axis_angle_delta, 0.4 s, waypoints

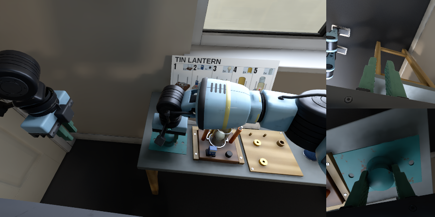R 475 16 78, 1 1 -100, 4 100 1, 39. L 391 304 206, 0 1 -100, 100 7 0, 17. Base. Head 6 50. Camera 200 9 582, 64 7 -77, 11 -99 0

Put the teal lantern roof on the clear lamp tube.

right position: -2.4 -6.1 10.8; rotation: -0.31 0.09 0.95 1.0; gripper: 2.9
left position: 0.0 0.0 0.0
base: 0.0 0.0 0.0
